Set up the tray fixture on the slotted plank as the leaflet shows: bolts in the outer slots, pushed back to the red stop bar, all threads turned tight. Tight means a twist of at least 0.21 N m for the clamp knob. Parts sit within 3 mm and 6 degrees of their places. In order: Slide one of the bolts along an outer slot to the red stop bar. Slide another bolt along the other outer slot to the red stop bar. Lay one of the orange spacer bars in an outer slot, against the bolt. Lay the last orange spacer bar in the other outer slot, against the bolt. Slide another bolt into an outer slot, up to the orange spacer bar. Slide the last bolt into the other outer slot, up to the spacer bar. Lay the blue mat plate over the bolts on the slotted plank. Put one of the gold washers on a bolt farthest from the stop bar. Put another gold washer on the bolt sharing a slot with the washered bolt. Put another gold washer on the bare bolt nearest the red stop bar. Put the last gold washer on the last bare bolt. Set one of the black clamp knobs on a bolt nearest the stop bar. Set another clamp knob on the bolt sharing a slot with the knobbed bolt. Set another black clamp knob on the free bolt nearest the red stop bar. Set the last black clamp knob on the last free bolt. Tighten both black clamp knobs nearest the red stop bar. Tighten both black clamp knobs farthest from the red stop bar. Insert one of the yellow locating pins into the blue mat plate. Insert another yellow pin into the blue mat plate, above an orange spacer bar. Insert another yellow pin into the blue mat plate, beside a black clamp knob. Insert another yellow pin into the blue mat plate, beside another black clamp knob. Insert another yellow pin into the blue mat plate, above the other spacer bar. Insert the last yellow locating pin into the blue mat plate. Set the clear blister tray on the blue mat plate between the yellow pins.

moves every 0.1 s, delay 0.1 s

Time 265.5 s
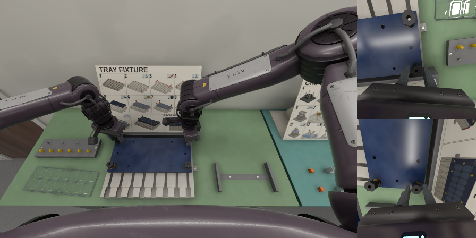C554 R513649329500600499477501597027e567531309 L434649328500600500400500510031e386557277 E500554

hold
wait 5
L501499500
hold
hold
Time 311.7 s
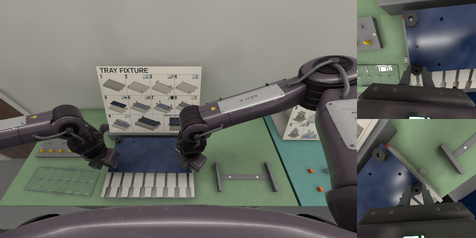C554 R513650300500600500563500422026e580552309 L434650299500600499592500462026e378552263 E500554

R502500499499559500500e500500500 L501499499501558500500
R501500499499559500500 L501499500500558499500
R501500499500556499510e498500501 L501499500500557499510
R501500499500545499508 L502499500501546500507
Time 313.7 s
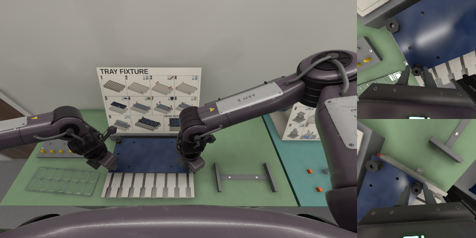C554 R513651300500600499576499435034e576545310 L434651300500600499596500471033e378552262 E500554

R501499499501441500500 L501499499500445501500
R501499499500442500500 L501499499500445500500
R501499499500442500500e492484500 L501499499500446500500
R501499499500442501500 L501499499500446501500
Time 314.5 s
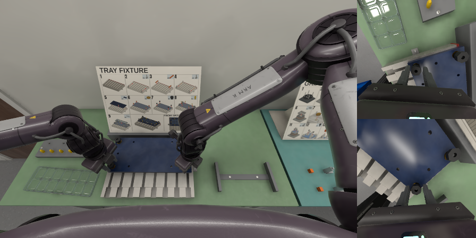C554 R513650300500600500546500589034e567530309 L434650300500600500518500598033e378553262 E500554

R501499499500442501500e498499499 L501500498500445501500
R502499499500442501500e501501500 L501499499500445500500
R501499499500442500500e501502501 L501499499500445500500
R500500499500444500466e500503501 L501499499500448500466
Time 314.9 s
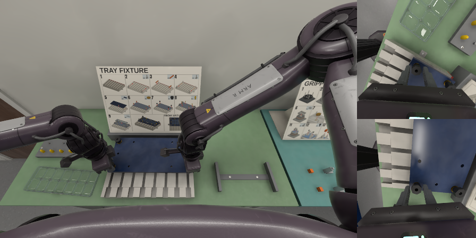C554 R513650300500600500450500586034e567530309 L434650300500600499431500572033e378553261 E500554

R501500499500454500500 L501499499500463500500
R501500499500467500500e499498500 L501499499500480500500
R501499499500482500500 L501499499500491501500
hold
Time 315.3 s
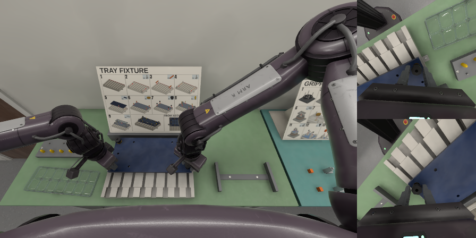C554 R513650300500600499419500559027e567529309 L434650300500600499413500550026e378554262 E500554

L501499499500500500500
hold
hold
hold
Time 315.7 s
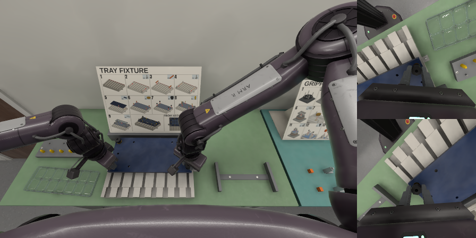C554 R513650300500600499419501559027e567529309 L434650299500600499413500550025e378554261 E500554

R501500499500525500500 L501499499500524500500
R501500499500550500500 L501499499500547500500
R501499499500558500500 L501499499500554500500
R501499499501558500500 L501499499500554500500
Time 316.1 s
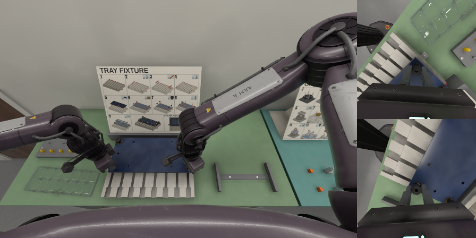C554 R513650300500600499466501594027e571535310 L434650299500600499453501588025e378554261 E500554

R501500499501558500500 L501499499500555500500e500497503
R501500499500558500500 L501499499501555500500
R502499500500559500500e509514500 L501499499501555500500
R502499500500559500500 L501499499500555500500
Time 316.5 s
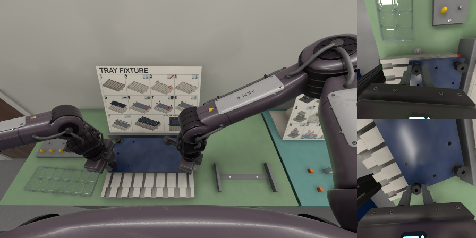C554 R513650300500600499553501585027e575542310 L434650299500600500535500594025e378553262 E500554

R502500499500558499500 L501499500500555500500
R502500499500558499500 L501499500500555500500e501496504
R502500499500558499500e504513500 L501499500500555500500
R502500499500558499500 L501499499501555499500
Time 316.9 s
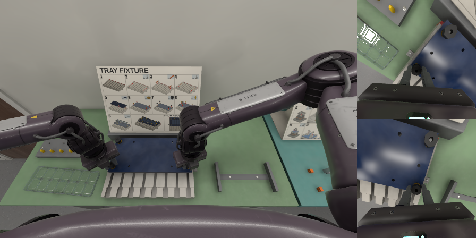C554 R513651300500600500600500501027e579549309 L434650299500600499597501526025e378552263 E500554

R501500499500559500500 L501500499501555499500
R502500499500559500500e503512498 L501499500500554500500
R502499499500558499500e499505500 L502499500500554500500
R502499499500558499500e497500501 L502500500500555499500
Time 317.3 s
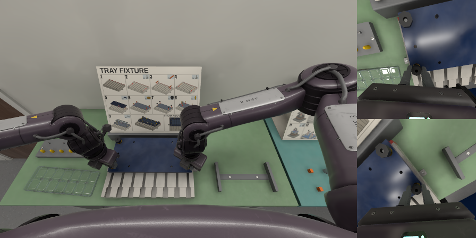C554 R513650300500600500571500430027e581553309 L434650300500600499589500455025e378551263 E500554

R501500499500558499500 L502500499501555499500
R501500499500558500500e499497501 L502500499501555499500
R502499499500559500500 L502499499500555499500
R502499499499557500510e500500500 L502499499500552500510
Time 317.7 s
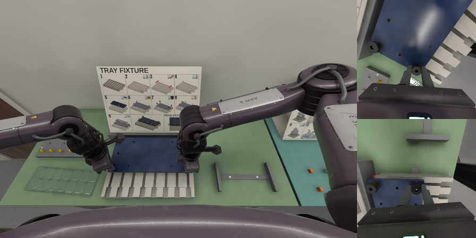C554 R513650300500600500489500401027e581554309 L434650300500600500525500403025e378551263 E500554

R502500499499546500507 L502499499500537500509e500497503
R501499499500533500500 L502499499500521499500
R501499499500517500500 L502500499500509499500
R501499499500505500500
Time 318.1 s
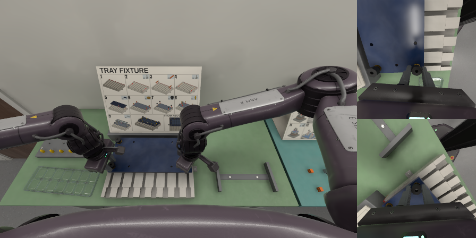C554 R513650300500600500442500419034e581555308 L434650300500600500487500401035e378550263 E500554

hold
L500499499
hold
hold
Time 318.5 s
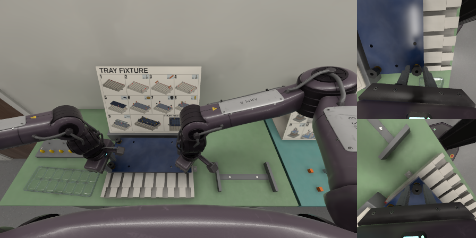C554 R513650300500600500441500419034e581555308 L434650300500600500487500401034e378550263 E500554

hold
R501500499500477500500 L501499499500475501500
R501500499500453500500e495489502 L501499499500450501500
R501499499500446500500 L501499499500443500500
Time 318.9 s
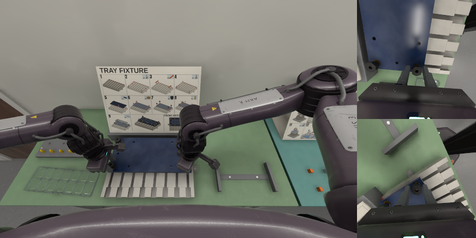C554 R513651300500600499483499401034e580553309 L434651300500600499535499406034e378551263 E500554

R501499499500445500500 L501499499500442500500
R501500498500445500500e493487502 L500500498500441500500
R501499498500445501500 L501499499500442501500
R501499499501445501500e493484501 L501499499500442501500
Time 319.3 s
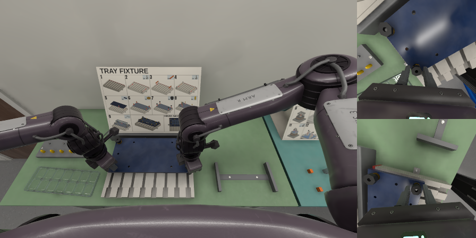C554 R513651300500600499563499422034e578548310 L434651300500600499595500468034e378552263 E500554

R501500500501446500500 L501499499501442501500e500499502
R501499499500446500500 L501499499500441500500
R501499498500445500500 L501499500500441500500
R501499499500445501500e491485499 L501500499500442501500
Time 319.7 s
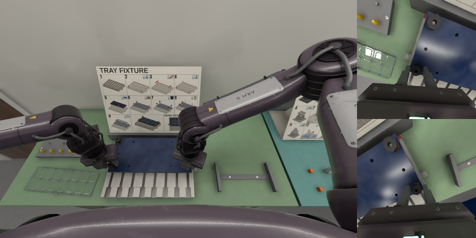C554 R513650300500600500600500495034e574541310 L434650300500600499584500555034e378552262 E500554

R501500499500445500500 L501499499500442501500
R501499499500446500500 L501499498500442500500e500500500
R501499499500445500500 L501499499500442500500
R501500500500445501500 L501499499500441501500
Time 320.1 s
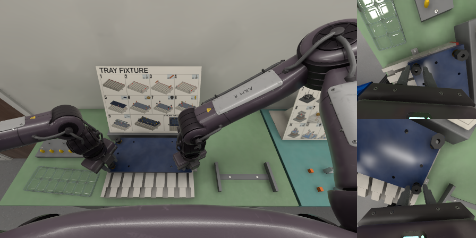C554 R513651300500600500577500563034e569534310 L434651300501600499521500598034e378553262 E500554

R501500499500446501500 L501500499500442501500
R501499499500446500500e496494499 L501499499500442501500
R501499499500445500500 L501499499500442500500e500499501
R501500499500445500500e499499500 L501499499500442500500
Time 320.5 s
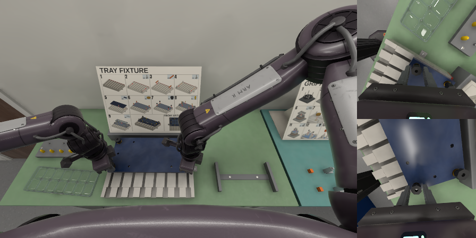C554 R513650300500600500504500600034e566529309 L434650299500600499436501577034e378554261 E500554

R501499499500448501466e502501500 L501499499500443500466
R501499499500463501500e502503500 L501499499500454501500
R501499500500480500500e504506501 L501499499500468501500
R501500499500491500500 L501500499500483500500
